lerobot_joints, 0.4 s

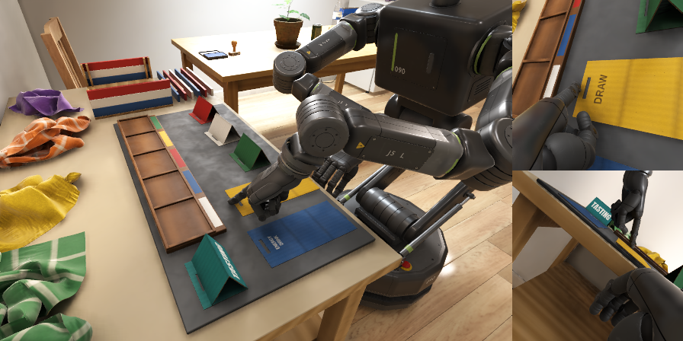R joints 85 2 -117 112 0 -98 112, 445 96 665, 46 9 -88, 87 17 47, 34, tips 15 22 124, 21 71 125, 4 72 126, -12 72 122, -28 74 109. L joints 84 26 -56 63 69 -82 -19, 665 178 752, -17 19 -97, -66 71 25, 0, tips 26 -83 87, 27 -147 92, 5 -40 64, -10 -38 58, -21 -38 54. Torso joints 136. Base. Camera 915 519 1162, -41 -71 -58, -87 48 2
{"right_j1.pos": 85.2, "right_j2.pos": 1.9, "right_j3.pos": -116.8, "right_j4.pos": 111.6, "right_j5.pos": 0.4, "right_j6.pos": -97.8, "right_j7.pos": 112.4, "right_grip.pos": 35, "right_thumb_x.pos": 15.2, "right_thumb_y.pos": 22.3, "right_thumb_z.pos": 124.0, "right_index_x.pos": 21.1, "right_index_y.pos": 71.0, "right_index_z.pos": 125.3, "right_middle_x.pos": 4.0, "right_middle_y.pos": 71.6, "right_middle_z.pos": 125.6, "right_ring_x.pos": -12.4, "right_ring_y.pos": 72.0, "right_ring_z.pos": 121.7, "right_little_x.pos": -27.7, "right_little_y.pos": 74.2, "right_little_z.pos": 109.2, "left_j1.pos": 84.5, "left_j2.pos": 25.6, "left_j3.pos": -55.8, "left_j4.pos": 62.5, "left_j5.pos": 68.9, "left_j6.pos": -81.6, "left_j7.pos": -18.7, "left_grip.pos": 0, "left_thumb_x.pos": 26.2, "left_thumb_y.pos": -83.5, "left_thumb_z.pos": 87.0, "left_index_x.pos": 27.4, "left_index_y.pos": -147.3, "left_index_z.pos": 92.1, "left_middle_x.pos": 5.4, "left_middle_y.pos": -40.3, "left_middle_z.pos": 64.2, "left_ring_x.pos": -9.9, "left_ring_y.pos": -37.9, "left_ring_z.pos": 58.3, "left_little_x.pos": -21.2, "left_little_y.pos": -37.9, "left_little_z.pos": 54.2, "t1.pos": 135.9, "forward.pos": 0.0, "left.pos": 0.0, "turn_left.pos": 0.0}

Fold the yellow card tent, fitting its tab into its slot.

{"right_j1.pos": 85.2, "right_j2.pos": 1.8, "right_j3.pos": -116.7, "right_j4.pos": 111.4, "right_j5.pos": 0.4, "right_j6.pos": -97.7, "right_j7.pos": 112.5, "right_grip.pos": 35, "right_thumb_x.pos": 15.3, "right_thumb_y.pos": 22.3, "right_thumb_z.pos": 124.0, "right_index_x.pos": 21.0, "right_index_y.pos": 70.9, "right_index_z.pos": 125.3, "right_middle_x.pos": 4.0, "right_middle_y.pos": 72.2, "right_middle_z.pos": 125.6, "right_ring_x.pos": -12.4, "right_ring_y.pos": 71.9, "right_ring_z.pos": 121.7, "right_little_x.pos": -27.6, "right_little_y.pos": 74.9, "right_little_z.pos": 109.2, "left_j1.pos": 80.8, "left_j2.pos": 30.9, "left_j3.pos": -55.1, "left_j4.pos": 75.4, "left_j5.pos": 68.8, "left_j6.pos": -83.7, "left_j7.pos": -12.1, "left_grip.pos": 0, "left_thumb_x.pos": 26.5, "left_thumb_y.pos": -83.3, "left_thumb_z.pos": 87.0, "left_index_x.pos": 28.1, "left_index_y.pos": -147.5, "left_index_z.pos": 91.1, "left_middle_x.pos": 5.4, "left_middle_y.pos": -40.3, "left_middle_z.pos": 64.2, "left_ring_x.pos": -10.2, "left_ring_y.pos": -37.2, "left_ring_z.pos": 59.1, "left_little_x.pos": -20.9, "left_little_y.pos": -38.0, "left_little_z.pos": 54.1, "t1.pos": 135.9, "forward.pos": 0.0, "left.pos": -0.1, "turn_left.pos": 0.0}
